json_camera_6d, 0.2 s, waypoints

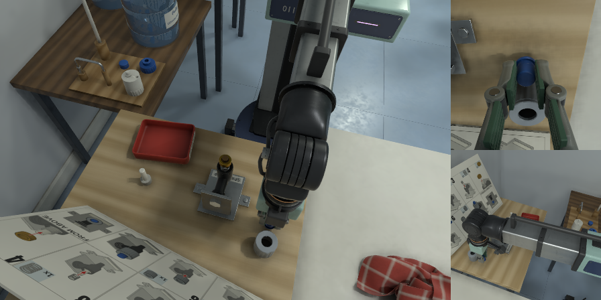R 91 137 603, -2 54 84, 96 24 -14, 18. Camera 617, 2 -54 -84
{"arm": {"position": [0.091, 0.137, 0.603], "rotation": [0.279, -0.807, 0.520, 0.960, 0.243, -0.138], "gripper": 0.018}}

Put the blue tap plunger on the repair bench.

{"arm": {"position": [0.090, 0.139, 0.608], "rotation": [0.271, -0.809, 0.522, 0.962, 0.238, -0.131], "gripper": 0.017}}
